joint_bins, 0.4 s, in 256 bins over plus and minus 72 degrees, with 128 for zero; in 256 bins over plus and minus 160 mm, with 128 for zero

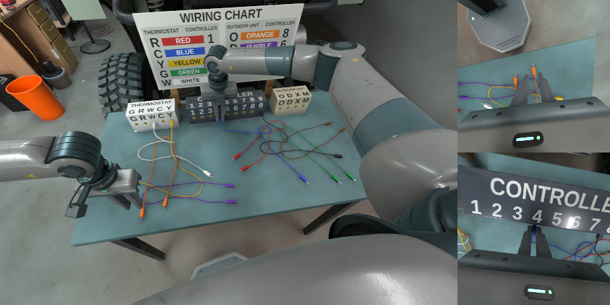R joints 81 29 -94 81 -98 79 -118, 696 -175 49, 3 0 -100, -16 -99 0, 11. L joints 86 44 -104 138 -105 80 82, 405 180 80, 0 0 -100, 23 97 0, 25. Torso joints 718. Base. Camera 125 -23 632, 55 -18 -82, -32 -95 0

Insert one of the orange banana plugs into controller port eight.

128 126 128 122 125 126 124 0 126 128 127 126 125 127 127 49 128 128 128 128
